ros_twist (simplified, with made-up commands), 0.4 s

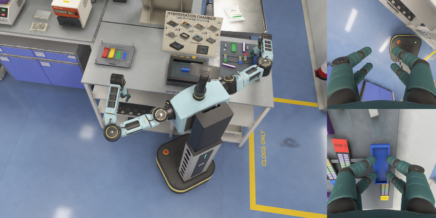R 315 -714 30, 0 0 -100, -58 -81 0, 18, tips 19 -18 131, 19 17 131, -19 17 132, -19 -17 131. L 338 369 162, 0 0 -100, 0 -100 0, 38, tips 19 27 131, 19 -27 131, -19 -27 131, -19 27 131. Base. Camera -559 561 1660, 42 -24 -88, -44 -90 3

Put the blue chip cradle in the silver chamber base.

right_twist: {linear: {x: 0.000, y: 0.001, z: 0.001}, angular: {x: 0.00, y: 0.00, z: 0.00}}
right_gripper: {position: 0.001}
right_thumb: {thumb_x: 0.000, thumb_y: 0.012, thumb_z: -0.003}
right_index: {index_x: 0.000, index_y: -0.020, index_z: -0.009}
right_middle: {middle_x: 0.000, middle_y: -0.022, middle_z: -0.008}
right_ring: {ring_x: 0.000, ring_y: 0.020, ring_z: -0.008}
left_twist: {linear: {x: 0.000, y: 0.001, z: 0.000}, angular: {x: 0.00, y: 0.00, z: 0.00}}
left_gripper: {position: 0.037}
left_thumb: {thumb_x: 0.000, thumb_y: 0.000, thumb_z: 0.000}
left_index: {index_x: 0.000, index_y: 0.000, index_z: 0.000}
left_middle: {middle_x: 0.000, middle_y: 0.000, middle_z: 0.000}
left_ring: {ring_x: 0.000, ring_y: 0.000, ring_z: 0.000}
cmd_vel: {linear: {x: 0.000, y: 0.000}, angular: {z: 0.000}}
